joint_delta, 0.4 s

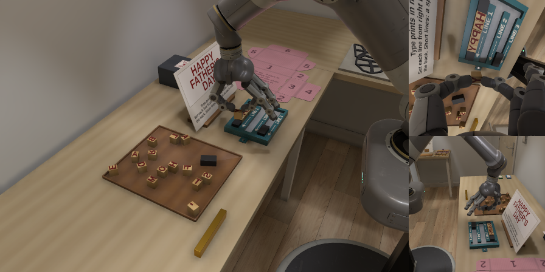R joints -31 42 -59 109 15 73 110, 509 -131 101, -17 -1 -98, -98 -10 17, 17, tips 0 -22 158, 30 105 171, 0 18 160, -30 105 171. Torso joints 694. Camera 294 713 697, 28 -73 -63, -93 -36 0

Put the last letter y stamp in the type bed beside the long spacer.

R567521479561524486502485t500502499i500500500m500496498r500500500
